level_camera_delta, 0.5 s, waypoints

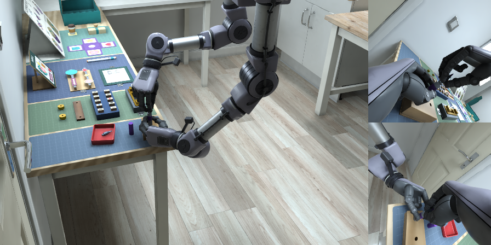R -116 732 1269, 1 100 0, -39 1 -92, 3, tips 15 38 124, 21 55 125, 5 57 125, -12 41 58, -27 38 54. L -117 779 1265, -34 0 94, 94 0 34, 10, tips 15 -35 124, 22 -59 126, 5 -59 125, -12 -43 55, -28 -40 51. Base. Camera 854, 0 53 85, 100 -1 0

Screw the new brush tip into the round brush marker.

R500500499500556501497t501510496i499493497m500493497r500501497l500502498 L501501499500500500490t503473488i499515495m500512495r500500500l500500500
